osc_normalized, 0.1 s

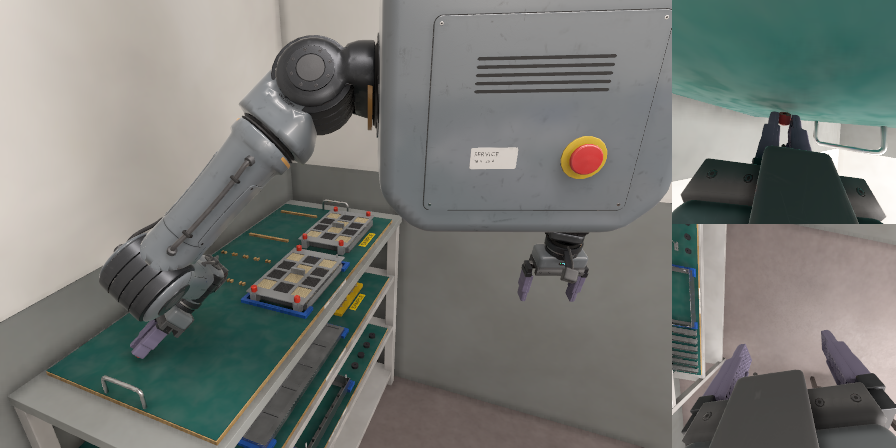R 283 -219 101, 20 0 -98, 1 -100 0, 94. L 148 658 38, -44 65 -62, -83 -56 0, 15. Base. Camera -570 177 656, 91 7 -41, 6 -100 -3

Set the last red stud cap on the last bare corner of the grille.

[0.000, 0.000, 0.000, 0.000, 0.000, 0.000, -1.00, 0.005, 0.003, -0.009, 0.000, 0.000, 0.000, 0.79, 0.000, 0.000, 0.000]
